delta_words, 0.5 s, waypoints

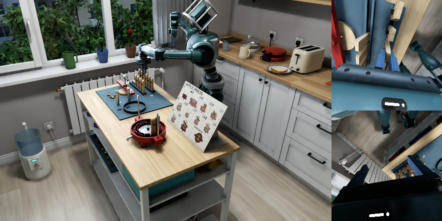R 65 640 2303, 1 100 0, 1 0 -100, 110. L -189 857 2190, 0 100 0, 86 0 51, 11. Base. Camera 1000, 0 49 87, 100 1 0

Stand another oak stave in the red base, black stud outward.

R right 0 cw 1 L right 1 up 119 near 8 tipaway 0 close 11 B500500500
